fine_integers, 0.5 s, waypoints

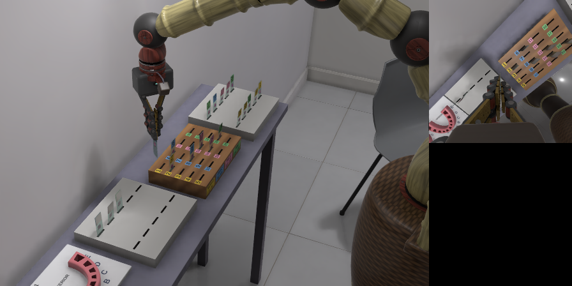R 679 308 201, 0 -1 -100, -39 -92 1, 0. Base. Camera -284 1226 1083, 52 -63 -57, -76 -65 3
67930,30824,20070,30733,-6229,15,0,0,0,0

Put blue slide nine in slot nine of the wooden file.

66625,26139,20106,30814,5886,-5,0,0,1,0
